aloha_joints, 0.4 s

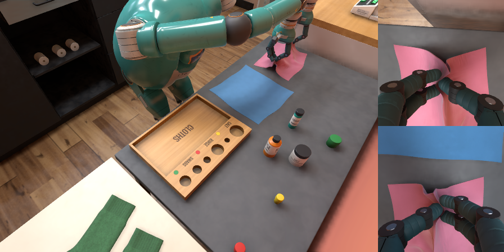R joints 141 -4 -79 52 103 -89 -94, 397 269 61, 0 0 -100, -100 -1 0, 0, tips 0 -7 143, 12 6 145, -12 6 145. L joints 141 121 -106 120 -80 88 26, 390 448 62, 0 0 -100, 100 0 0, 0, tips 0 6 143, 12 -7 145, -12 -7 145. Torso joints 293. Base. Camera 686 -612 654, -41 46 -79, 74 67 1
[2.461, 2.119, -1.845, 2.092, -1.392, 1.544, 0.455, 0.00, 0.000, 0.006, 0.143, 0.012, -0.007, 0.145, -0.012, -0.007, 0.145, 2.462, -0.074, -1.377, 0.909, 1.795, -1.557, -1.648, 0.00, 0.000, -0.007, 0.143, 0.012, 0.006, 0.145, -0.012, 0.006, 0.145, 0.293, 0.000, 0.000, 0.000]

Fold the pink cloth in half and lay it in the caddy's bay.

[2.511, 2.097, -1.666, 2.021, -1.292, 1.754, 0.456, 0.00, 0.000, -0.002, 0.139, 0.012, 0.000, 0.143, -0.012, 0.000, 0.141, 2.564, -0.071, -1.284, 0.815, 1.827, -1.674, -1.696, 0.00, 0.000, 0.003, 0.138, 0.012, 0.000, 0.143, -0.012, -0.001, 0.142, 0.293, 0.000, 0.000, 0.000]
